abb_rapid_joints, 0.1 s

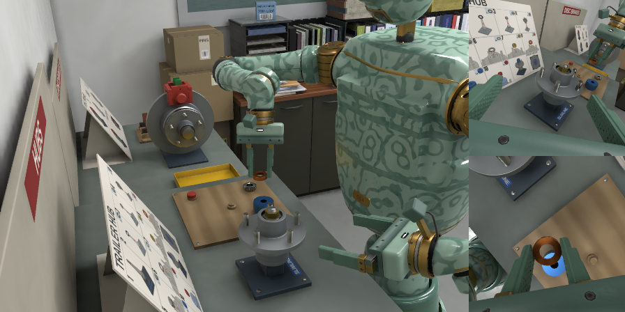R joints 87 47 -80 135 109 -100 -120, 374 -119 150, 16 23 -96, 84 -55 0, 34. L joints 2 42 18 119 -90 80 -78, 417 253 203, 39 -90 -18, -92 -40 0, 110. Torso joints 334. Base. Camera 862 765 664, -39 -82 -42, -90 44 -4
T_ROB_R: MoveAbsJ [87.0,47.2,-79.8,134.6,109.5,-99.5,-119.6], vmax, fine, tool0;
T_ROB_R: g_MoveTo 34.4;
T_ROB_L: MoveAbsJ [1.6,42.3,17.7,119.1,-89.7,80.2,-77.6], vmax, fine, tool0;
T_ROB_L: g_MoveTo 110.0;
Set_torso [334.1];
Set_base [0.0,0.0,0.0];

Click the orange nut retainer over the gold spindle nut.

T_ROB_R: MoveAbsJ [91.0,38.6,-80.4,128.9,111.8,-100.9,-114.9], vmax, fine, tool0;
T_ROB_R: g_MoveTo 0.0;
T_ROB_L: MoveAbsJ [1.5,42.3,17.7,119.1,-89.7,80.3,-77.6], vmax, fine, tool0;
